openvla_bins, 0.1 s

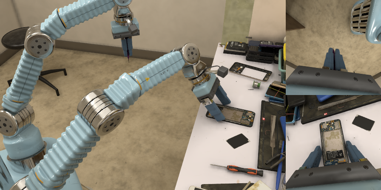R 261 46 1009, 60 75 28, -41 59 -70, 74. L -57 -163 1160, 7 79 62, -98 18 -12, 7. Camera 695, -6 -78 -62

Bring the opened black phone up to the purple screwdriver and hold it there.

127 127 128 128 128 128 175 128 128 128 128 128 128 0
